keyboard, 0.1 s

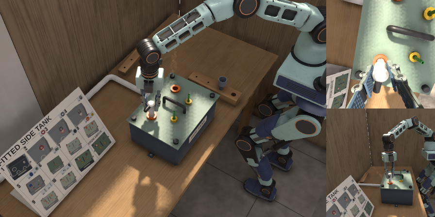R -55 1110 916, 0 100 0, 99 0 -10, 30. Base. Camera 1324, -1 78 63, 100 1 0

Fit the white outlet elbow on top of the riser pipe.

> f5 x30
